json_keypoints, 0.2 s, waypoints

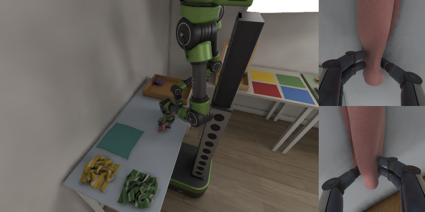R 234 -90 832, 37 -4 -93, 92 -10 38, 21, tips 0 -20 146, 12 18 147, -12 18 147. L 250 99 832, 38 -4 -93, -92 10 -38, 21, tips 0 20 145, 12 -19 147, -12 -18 146. Base. Camera -20 869 1760, 27 -70 -66, -93 -36 0
{"right": {"points": [188.7, -85.1, 943.3, 214.8, -87.6, 824.5, 252.5, -91.5, 839.9], "thumb": [0.0, -19.8, 145.8], "index": [11.5, 18.2, 146.9], "middle": [-11.5, 18.4, 146.9]}, "left": {"points": [205.1, 103.6, 943.0, 231.2, 101.0, 824.1, 269.2, 97.1, 839.7], "thumb": [0.0, 19.8, 145.4], "index": [11.5, -18.8, 146.6], "middle": [-11.5, -18.4, 146.2]}, "base": [0.0, 0.0, 0.000]}

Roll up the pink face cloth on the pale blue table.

{"right": {"points": [212.1, -87.7, 949.8, 211.2, -87.0, 828.1, 251.6, -91.1, 834.7], "thumb": [0.0, -20.0, 145.7], "index": [11.5, 17.6, 146.8], "middle": [-11.5, 17.8, 146.8]}, "left": {"points": [229.6, 100.7, 950.0, 228.7, 100.9, 828.4, 268.0, 96.8, 834.7], "thumb": [0.0, 18.9, 145.6], "index": [11.5, -17.9, 146.6], "middle": [-11.5, -17.4, 146.5]}, "base": [0.3, -0.2, 0.000]}
